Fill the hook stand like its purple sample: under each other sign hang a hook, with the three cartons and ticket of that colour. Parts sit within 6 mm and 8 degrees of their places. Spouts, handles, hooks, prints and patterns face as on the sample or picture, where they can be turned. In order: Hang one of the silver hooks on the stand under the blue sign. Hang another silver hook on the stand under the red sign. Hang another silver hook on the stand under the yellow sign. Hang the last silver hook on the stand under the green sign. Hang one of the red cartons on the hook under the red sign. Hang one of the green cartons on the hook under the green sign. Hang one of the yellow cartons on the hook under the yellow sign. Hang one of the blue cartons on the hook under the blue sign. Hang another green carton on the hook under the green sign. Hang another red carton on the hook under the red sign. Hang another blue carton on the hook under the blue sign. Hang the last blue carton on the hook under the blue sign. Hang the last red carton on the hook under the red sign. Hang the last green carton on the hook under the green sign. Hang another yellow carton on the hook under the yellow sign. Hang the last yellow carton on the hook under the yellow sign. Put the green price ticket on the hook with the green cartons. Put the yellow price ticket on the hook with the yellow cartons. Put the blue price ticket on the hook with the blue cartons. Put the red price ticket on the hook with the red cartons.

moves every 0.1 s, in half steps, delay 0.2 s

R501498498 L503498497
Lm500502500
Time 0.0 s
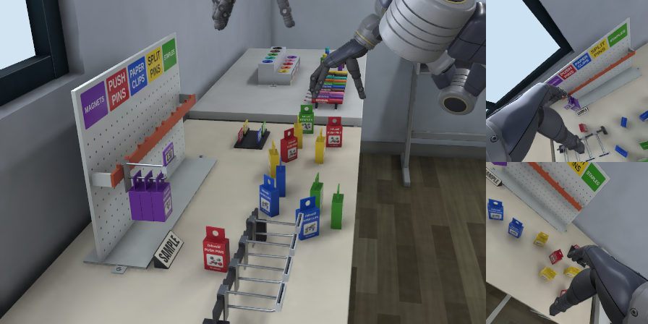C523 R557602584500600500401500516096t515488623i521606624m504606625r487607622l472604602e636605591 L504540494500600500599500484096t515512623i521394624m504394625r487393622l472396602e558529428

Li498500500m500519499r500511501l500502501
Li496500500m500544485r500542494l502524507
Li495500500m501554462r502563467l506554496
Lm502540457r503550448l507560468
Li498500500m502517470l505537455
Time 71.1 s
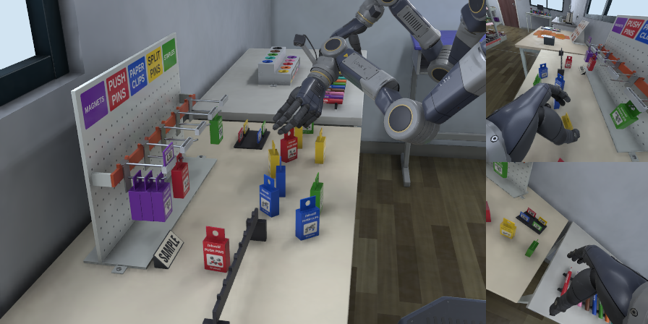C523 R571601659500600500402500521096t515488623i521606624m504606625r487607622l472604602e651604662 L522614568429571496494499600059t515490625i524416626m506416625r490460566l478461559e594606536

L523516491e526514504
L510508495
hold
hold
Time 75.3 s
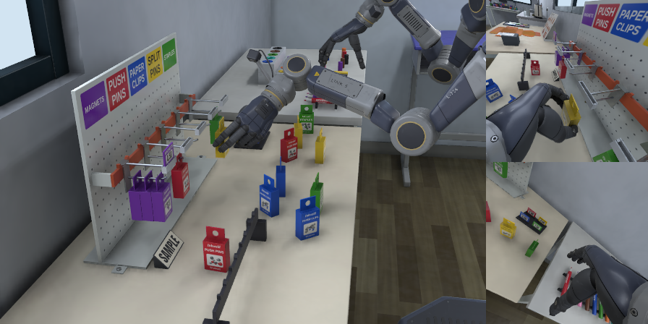C523 R571601659500600500402500521096t515488623i521606624m504606625r487607622l472604602e651604661 L484617547431571515522500598039t515482625i524428625m507427625r490459558l478459553e590606528

L476500503
L483500501
L485502503
L486504501
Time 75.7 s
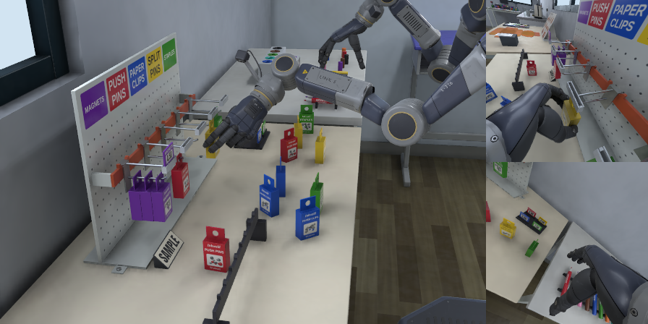C523 R571602659500600500402500521096t515488623i521606624m504606625r487607622l472604602e651604661 L479617548432572515521500598039t515482625i524428625m507427625r490459558l478459553e585601530

L486502501
L490502499t501496500i500502500m500502500
Lt499500500i500501500m500501500
L501502498t500501500i500498500m500498500
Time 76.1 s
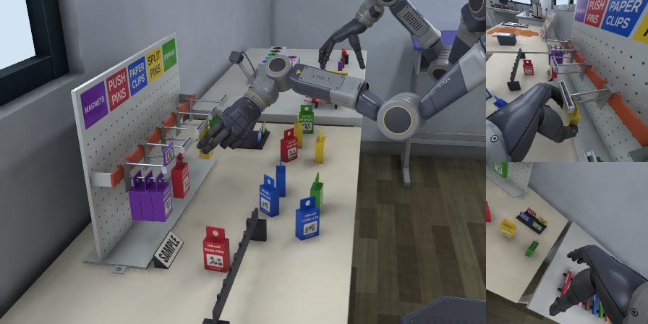C523 R571602659500600500402500521096t515488623i521606624m504606625r487607622l472604602e651604661 L475618549432572515521500598039t515482625i524428625m507427626r490459558l478459553e583598531

Lt500502500i500497500m500497500
Lt500503500i500496500m500496500
L503498497t500507500i500492500m500492500r500500502l500500502
Li500492500m500492500
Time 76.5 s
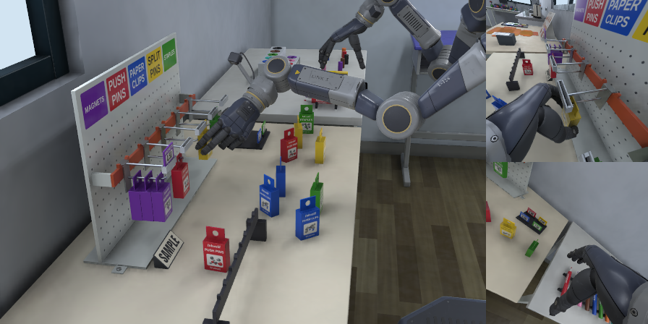C523 R571601659500600500402500521096t515488623i521606624m504606625r487607622l472604602e651604661 L475619549432572515521500598045t514484625i524425625m507424626r490459558l478459553e583598531

Lr500501506l501503503
Ll501502503
L505498497r500501504l501501504
L526496494r500500502
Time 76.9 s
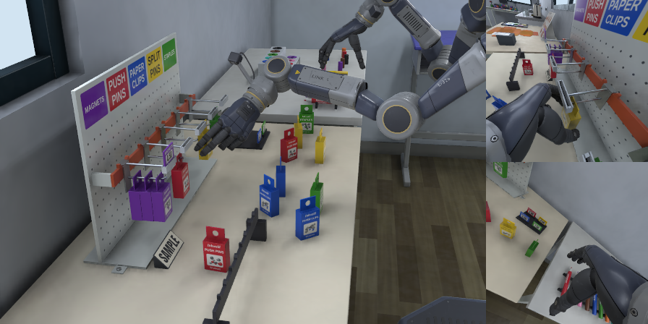C523 R571602659500600500402500521096t515488623i521606624m504606625r487607622l472604602e651604661 L475619549432572515521500598058t514490625i524417625m507417626r490460563l479461556e583598531

L550492488500496500500r500500502
L574488484500494500500l500500501
L591484483499494502500
L603484481499492502500
